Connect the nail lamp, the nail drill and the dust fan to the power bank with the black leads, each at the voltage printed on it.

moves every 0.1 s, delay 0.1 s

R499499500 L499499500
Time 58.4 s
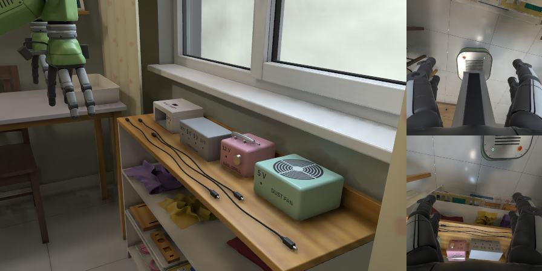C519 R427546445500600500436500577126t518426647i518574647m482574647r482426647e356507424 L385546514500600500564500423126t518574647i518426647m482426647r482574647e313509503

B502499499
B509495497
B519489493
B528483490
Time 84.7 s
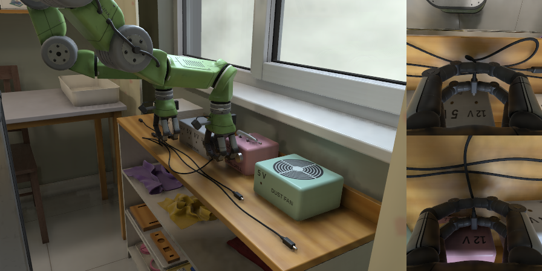C519 R516599491501600501450500587000t518493629i518504629m482511630r482488630e459513441 L472599534502600501452500588000t518506630i518496629m482489630r482512630e397523511

Rt501490503i500513502m500507501r500494501
Rt500497501i500507501m500507501
Ri500502501r500497501
R498497501t500500499i500501500m500507500r500497500
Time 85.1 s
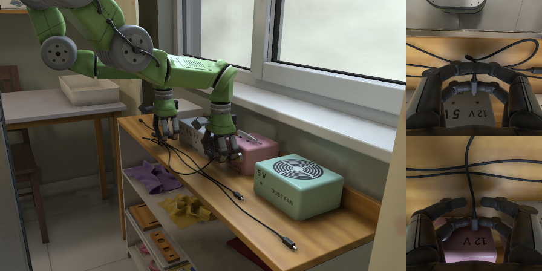C519 R515599490500600501450500586018t518482631i518517631m482514630r482484630e460513441 L471599533502600502452500588000t518506630i518496629m482489630r482512630e397523511

R497489501m500507500r500497500
R496478502m500507500
R495466511r500501500
R496459521
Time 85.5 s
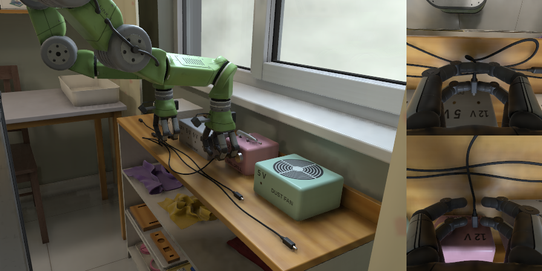C519 R515595490500600501449500586020t518482630i518518631m482518630r482480631e458513440 L471599533502600502452500588000t518506630i518496629m482489630r482512630e397523511

R496461534m500498500
R496467545m500496500
R496479553499500501500e517486537 Le501499500
R496489557
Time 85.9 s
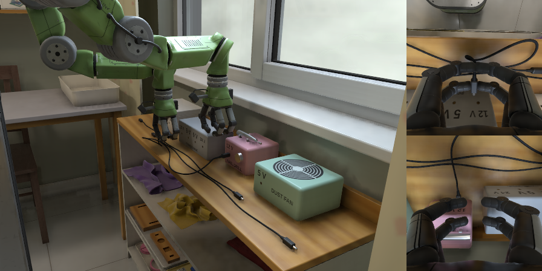C519 R513580503501600501449500586020t518482630i518518631m482520630r482482631e461508447 L471599533502600502452500588000t518506630i518496629m482489630r482512630e397523511

R495501554
R495508545
R496515526
R498519510
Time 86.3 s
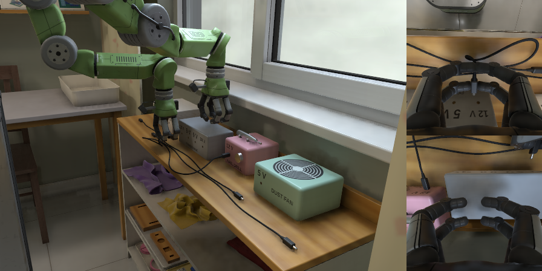C519 R512580525500600499449501586020t518482630i518518631m482518630r482482631e468501464 L471599533502600502452500588000t518506630i518496629m482489630r482512630e397523511

R499519500
R500515498
R500512498
R499516497t500500501i500500501m500500501
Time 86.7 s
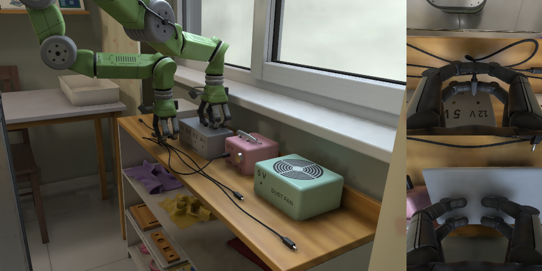C519 R512586528500600500449500586020t518482630i518518630m482518630r482482630e470500468 L471599533502600502452500588000t518506630i518496629m482489630r482512630e397523511

R499516497t500501500i500498500m500498500r500502500
R499516497t500504499i500494498m500494498r500507498
Rt500507498i500489496m500489496r500512496
Rt500509498i500487495m500487495r500514495
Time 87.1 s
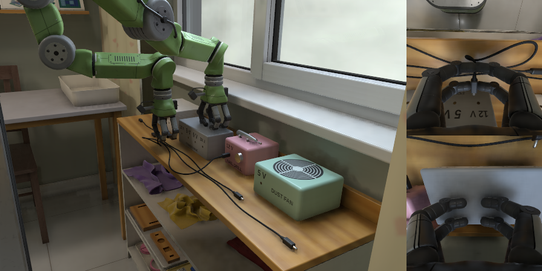C519 R512586528501600501449500586019t518482628i518517628m482517629r482482629e470499468 L471599533503600502452500588000t518506630i518496629m482489630r482512630e397523511

Rt500506500r500510497
Rt500503502i500497501m500497501r500502501
Rt500499505i500503504m500503504r500497504
Rt500497505i500506504m500505504r500495504
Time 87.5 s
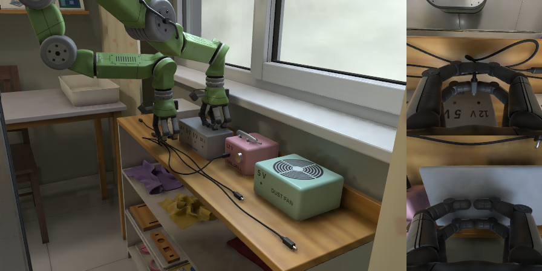C519 R513587528501600500449500586002t518489624i518507624m482507624r482493624e471500468 L471599533502600502452500588000t518506630i518496629m482489630r482512630e397523511

Rt500496505i500507505m500507505r500493505
Ri500508505r500492505
Rt500495505i500509505m500508505r500492505 L501500503500499500500
Rm500508505r500492505 L502500508500498500500
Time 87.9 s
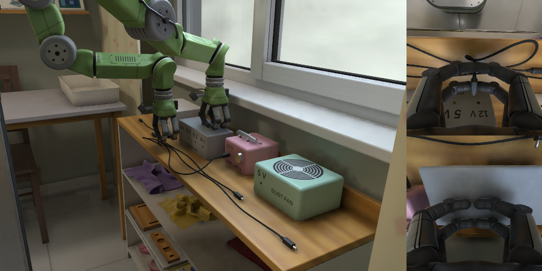C519 R513587528501600500449500586004t518488625i518508625m482508625r482492625e471499469 L471599533502600502452500588000t518506630i518496629m482489630r482512630e397523511

Rm500508505r500492505 L504500510
Rt500495505i500508505m500508505r500492505 L506501509500499500500
Rm500508505 L508500507
Rr500492505 L509500506
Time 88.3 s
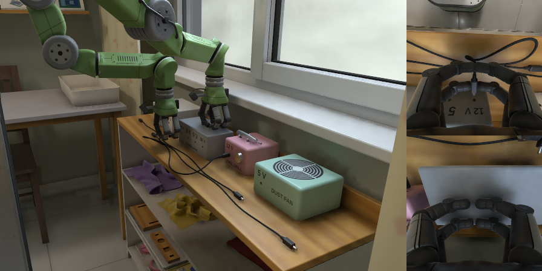C519 R512587528501600500449500586006t518487625i518509625m482509625r482491625e470499469 L472599536503600502451500587000t518506630i518496629m482489630r482512630e399523512

Ri500508505 L510500505
L510500505
L509499505
L509498505
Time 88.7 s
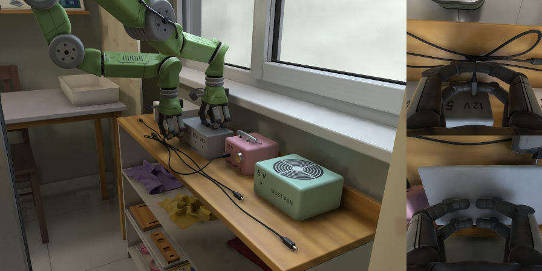C519 R512587528501600501449500586007t518487625i518510625m482510626r482490626e470500468 L475599538502600502450500587000t518506630i518496629m482489630r482512630e403522513

L510497506
L512496507
L512496507
L509498505
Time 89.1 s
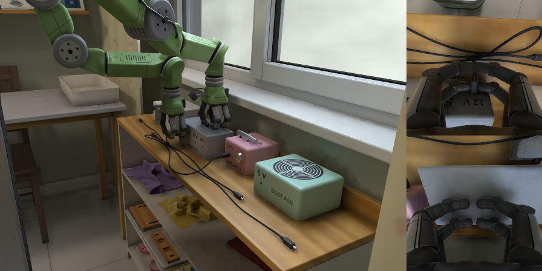C519 R512587528501600501449500586008t518487626i518511626m482510626r482489626e471499469 L477599539502600501450500587000t518506630i518496629m482489630r482512630e405522514

Rm500506504 L508499504
Rm500506504
hold
hold
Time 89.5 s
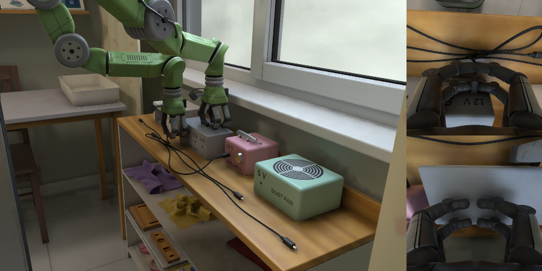C519 R512587528501600501449500586009t518486626i518512626m482511626r482488626e471499469 L478599540502600502450500587000t518506630i518496629m482489630r482512630e406522515

L503499501
L499499500i500522484m500523484
L498499499t500491493i500515489m500517489r500482489
Lt500502498i500500497m500505496r500494496
L499500499t500510501i500489501m500496500r500504500
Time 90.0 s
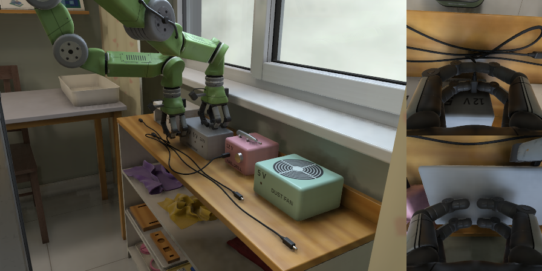C519 R512587528501600501449500586009t518486626i518512626m482512626r482488626e470500468 L478599540503600502451500587000t518506630i518496629m482489630r482512630e405522514

Lt500511502i500487502m500494501r500505501
Lt500509502i500487503m500494501r500505501
Lt500503500i500494501
Li500499500m500499500r500501500
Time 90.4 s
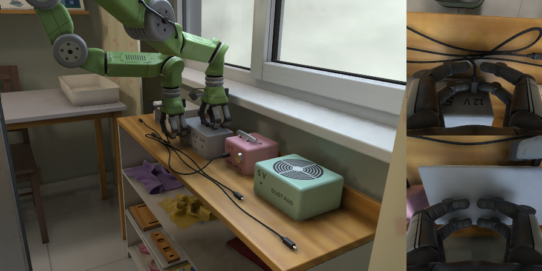C519 R512587528501600501449500586009t518486626i518512626m482512626r482488626e470500468 L477598540503600502450500587014t518516631i518486630m482485630r482515630e404522514

R498512494 L501500500t500501500i500500499m500499500r500501500
R496505493 L499494499t500501500i500499500
R496497488 L497487499500499500500i500499500
R500492473499502501500 L495481500500496500500
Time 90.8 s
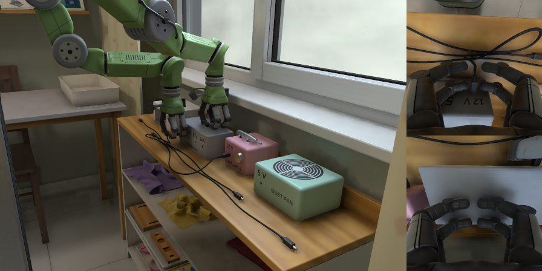C519 R512587528501600501449500586009t518486626i518512626m482512627r482488627e470500468 L477598539503600502450500587019t518518631i518482630m482482631r482517631e404522514

R506489457500506500500 L492478502500491500500
R510489446500511500500t500499501i500501501m500502501r500498501 L489478504500484500500
R511492442500515500500 L488482507500478501500
R512494441500519500500m500501500 L488487509500475501500
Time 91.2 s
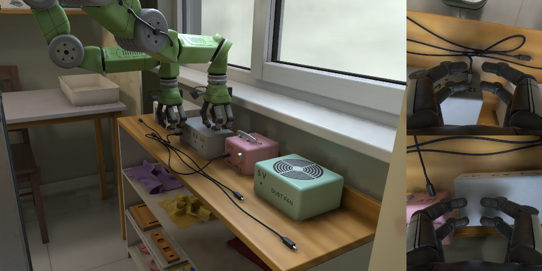C519 R514583514500600500456500590019t518482630i518517630m482517630r482483630e465506455 L475590541503600502440500580021t518518631i518482630m482482631r482518631e400522513

R513496441499521500500 L487491510499474501500
R513497442499524500500 L487495510499475501500
R513498442499525500500 L487497510500475500500
R512499441499526500500 L487500509500475501500
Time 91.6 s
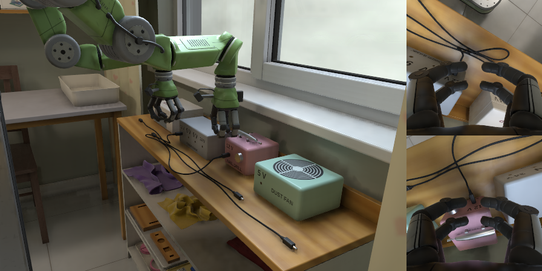C519 R519581491500600501483499599019t518482631i518518631m482518630r482482631e460509441 L470585545501600501416500554021t518518631i518482630m482482631r482518631e398522513

R512500441499527500500e490506478 L487502510500474501500e499499500
R512501442499528500500e495504489 L488503510500475500500e497501500
R512502443499528500500e494504484 L488505509500475500500e497501499
R512504443499529500500e496502491 L489508509500475500500e497502499
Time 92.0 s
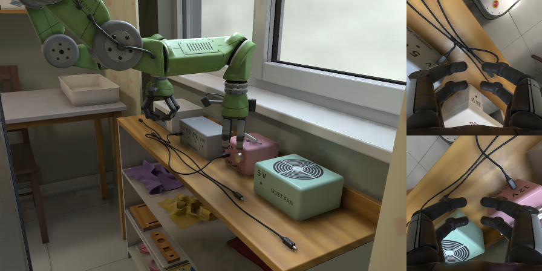C519 R525581468500600500521500598019t518482631i518518631m482518630r482482631e456511432 L465586549500600501402500521021t518518631i518482630m482482631r482518631e396522512

R513505444499528499500e498502488 L490509510500475500500e499500500
R514506444499527499500e500500494 L491512510499475500500e500501501
R514507444499525499500e504501490 L492513510500475500500e501500501
R514509445499524500500e503500495 L494517510500475500500e502501502
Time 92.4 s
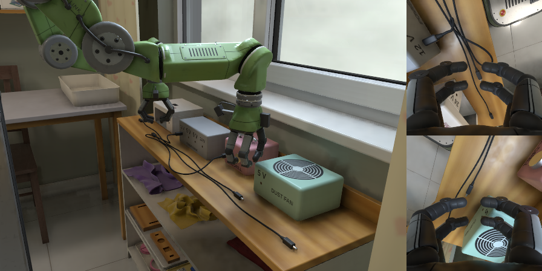C519 R530583445500600500557500582019t518482631i518518631m482518630r482482631e455512427 L461590553500600500401500485021t518518631i518482630m482482631r482518631e395523512

R514512445499523500500e512501490 L496519509500476500500e502500502
R515515446499520500500 L498521509500483500500
R516518447499517499500 L500519507500490499500
R516523451499513499500 L500512505500496499500
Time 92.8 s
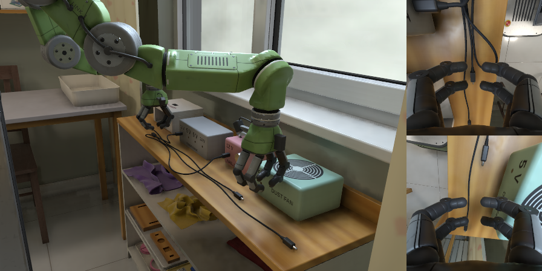C519 R535587425499600500578500562019t518482631i518518631m482518630r482482631e460512423 L459596556499600500410499456021t518518631i518482630m482482631r482518631e397523514

R516526456499509499500
R513524468 L499500500
R509519480
R504510492
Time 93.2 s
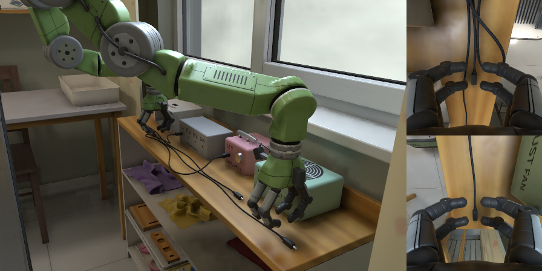C519 R542598405499600500588500548019t518482631i518518631m482518630r482482631e470512417 L459601558500600499413500451021t518518631i518482630m482482631r482518631e398523514

R501503498
hold
R498499501500500500500
hold
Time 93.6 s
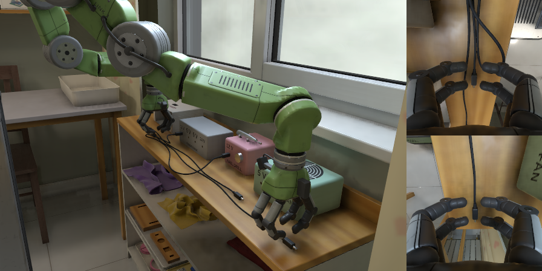C519 R544601403500600500587500549019t518482631i518518631m482518630r482482631e472511416 L459601558500600500413500452021t518518631i518482630m482482631r482518631e398523514

hold
hold
hold
hold
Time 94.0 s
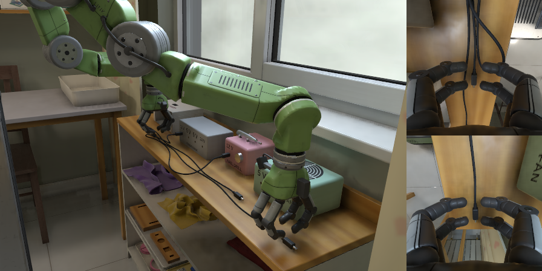C519 R544601403500600500587500548019t518482631i518518631m482518630r482482631e472511416 L459601558500600500413500452021t518518631i518482630m482482631r482518631e398523514

hold
L498499500
hold
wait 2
R499506501 L495501507
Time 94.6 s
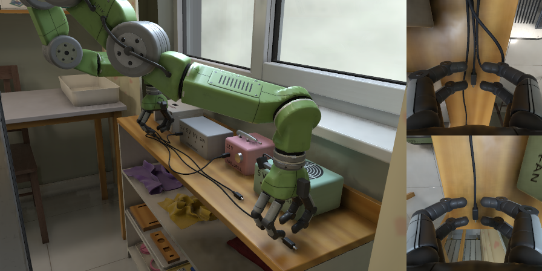C519 R543601403500600500587500548019t518482631i518518631m482518630r482482631e472511416 L459601558500600500413500452021t518518631i518482630m482482631r482518631e397523514

R499513501 L491501514500501500500
R499517501 L489503519
R500514500 L489505519500501500500
R499508501 L492511511501501500500
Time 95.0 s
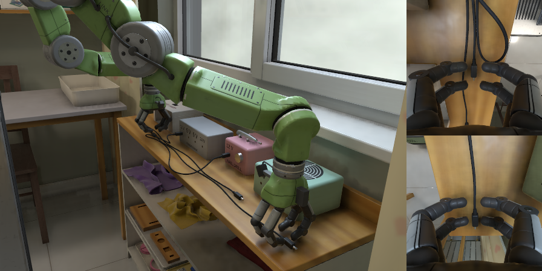C519 R544606403499600500587501549019t518482631i518518631m482518630r482482631e474511416 L456602564500600499412500452021t518518631i518482630m482482631r482518631e398523515

R499502500 L497514502
Ri500501500 L503511492
L506505487500501500500
L506501485500503500500
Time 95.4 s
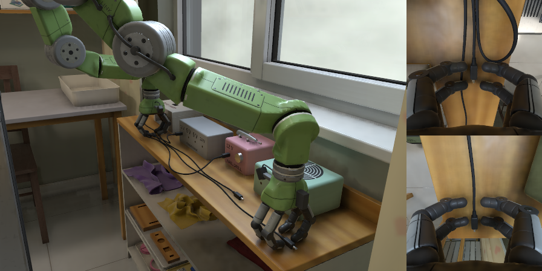C519 R544607403500600500587500549019t518482630i518517630m482518630r482482630e475511416 L455606565500600500412500453021t518518631i518482630m482482631r482518631e399523516

Ri500501501 L505500485500506500500
L503502488500507500500i500500501
Rm500500501 L501504492500507500500
Ri500502501r500499501 L499504495
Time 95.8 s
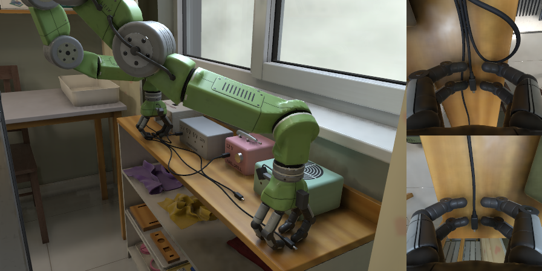C519 R544607403500600500587500549019t518482630i518517630m482518630r482482630e475511416 L458606559500600501408500460020t518518631i518482630m482482630r482518631e398523515

L498504496499502500500
Rt500502501i500498501m500498501r500502501 Lt500497500i500502501m500502500r500497500
Rt500505500i500495500m500495500r500505500 Lt500495500i500504501m500504501r500495500
Lr500495500
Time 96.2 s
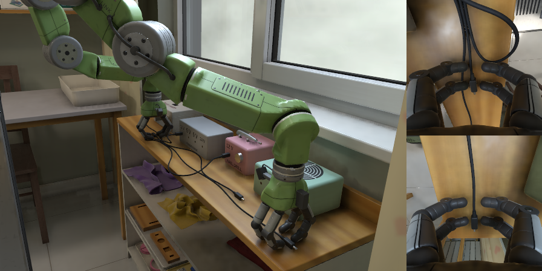C519 R544607403500600500587500549018t518483631i518517631m482517631r482483631e475511416 L458607559501600500407501463018t518517630i518483630m482483630r482517631e398523514

Rt500504500i500495500m500495500r500505500 Lt500496500i500504501m500504500r500495500
Rt500503500i500495500m500495500r500505500 Lt500497500i500499501m500505500r500495500
Rm500498500r500502500 Lt500497500m500505500r500495500
Rt500503500i500495500m500501500r500499500 Lt500497500m500499500r500500499
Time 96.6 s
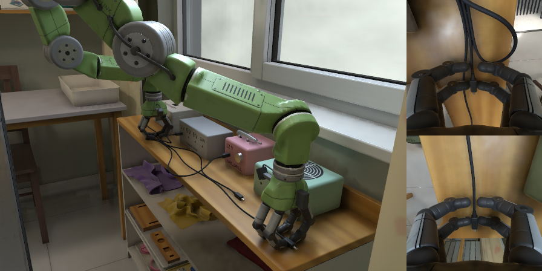C519 R544607403500600500587500549007t518488630i518511630m482513631r482488631e475511416 L459607559501600500407501463011t518512631i518485630m482486631r482512631e398523515

Rt500503500i500495500 Lt500497500m500500499
Rt500504500i500495500 Lt500496500r500501499
Rt500504500i500495500 Lt500496500
Rt500504500i500495500 Li500499501m500500501
